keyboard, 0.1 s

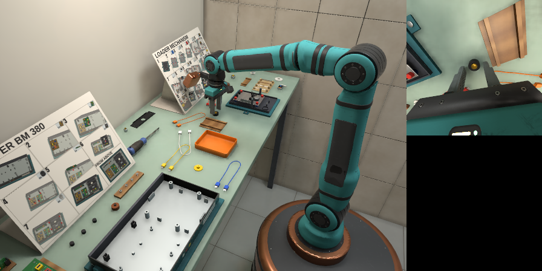R 56 734 1204, 0 100 0, -60 0 -80, 40. Base. Camera 1613, 0 59 81, 100 0 0

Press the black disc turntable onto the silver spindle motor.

> f2
